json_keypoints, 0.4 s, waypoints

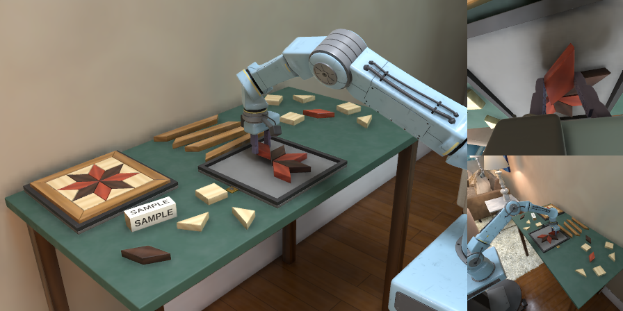R 709 20 46, 0 0 -100, 0 -100 0, 40. Base. Camera -182 957 659, 65 -62 -44, -70 -71 -4
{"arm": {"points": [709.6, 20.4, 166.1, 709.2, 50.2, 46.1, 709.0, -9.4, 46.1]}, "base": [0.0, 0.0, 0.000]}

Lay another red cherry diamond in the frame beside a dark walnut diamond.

{"arm": {"points": [707.1, 18.1, 149.8, 708.0, 43.8, 29.7, 707.3, -7.9, 29.8]}, "base": [-0.1, 0.0, 0.000]}
